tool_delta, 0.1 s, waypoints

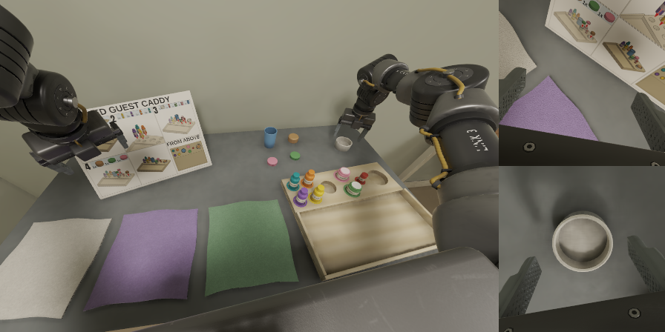R 439 485 606, 4 99 9, 92 0 -39, 90. L -365 290 288, -35 87 33, 69 0 72, 110. Base. Head -11 49. Camera 554, 0 75 66, 100 0 0

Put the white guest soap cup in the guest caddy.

R499500521500500498497 L500500500500498501500 B500500500 E502500
